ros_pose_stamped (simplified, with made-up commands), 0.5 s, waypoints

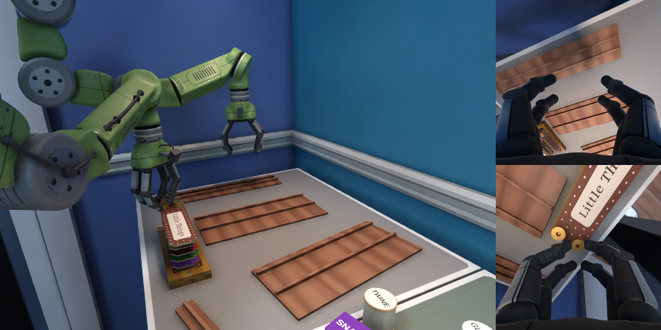R 241 99 94, 0 0 -100, -80 -59 0, 15, tips 18 -16 147, 18 16 147, -18 11 145, -18 -10 145. L 515 288 140, 0 0 -100, 94 -35 0, 67, tips 18 42 147, 18 -42 146, -18 -42 147, -18 42 147. Base. Camera 241 -589 386, 30 90 -31, 94 -33 -5
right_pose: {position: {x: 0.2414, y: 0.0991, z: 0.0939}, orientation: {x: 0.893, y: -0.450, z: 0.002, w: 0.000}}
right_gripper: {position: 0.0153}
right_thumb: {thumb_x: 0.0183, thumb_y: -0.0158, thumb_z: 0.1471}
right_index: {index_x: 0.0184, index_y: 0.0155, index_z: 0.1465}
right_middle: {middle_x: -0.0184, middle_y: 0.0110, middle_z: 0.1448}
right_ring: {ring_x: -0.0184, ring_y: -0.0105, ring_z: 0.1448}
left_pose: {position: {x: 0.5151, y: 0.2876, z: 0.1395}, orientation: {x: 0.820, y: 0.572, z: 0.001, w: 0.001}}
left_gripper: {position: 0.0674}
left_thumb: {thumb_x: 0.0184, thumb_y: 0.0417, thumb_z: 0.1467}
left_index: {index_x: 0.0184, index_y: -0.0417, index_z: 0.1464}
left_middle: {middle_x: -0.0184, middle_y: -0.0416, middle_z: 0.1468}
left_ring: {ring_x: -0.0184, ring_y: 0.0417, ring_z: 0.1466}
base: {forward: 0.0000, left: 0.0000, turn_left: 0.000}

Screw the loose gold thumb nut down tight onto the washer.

right_pose: {position: {x: 0.2401, y: 0.0975, z: 0.0933}, orientation: {x: 0.915, y: -0.404, z: 0.002, w: 0.001}}
right_gripper: {position: 0.0196}
right_thumb: {thumb_x: 0.0181, thumb_y: -0.0186, thumb_z: 0.1473}
right_index: {index_x: 0.0184, index_y: 0.0181, index_z: 0.1467}
right_middle: {middle_x: -0.0184, middle_y: 0.0132, middle_z: 0.1450}
right_ring: {ring_x: -0.0184, ring_y: -0.0127, ring_z: 0.1451}
left_pose: {position: {x: 0.5153, y: 0.2874, z: 0.1396}, orientation: {x: 0.820, y: 0.572, z: 0.001, w: 0.001}}
left_gripper: {position: 0.0676}
left_thumb: {thumb_x: 0.0186, thumb_y: 0.0414, thumb_z: 0.1466}
left_index: {index_x: 0.0184, index_y: -0.0416, index_z: 0.1464}
left_middle: {middle_x: -0.0184, middle_y: -0.0418, middle_z: 0.1470}
left_ring: {ring_x: -0.0184, ring_y: 0.0419, ring_z: 0.1460}
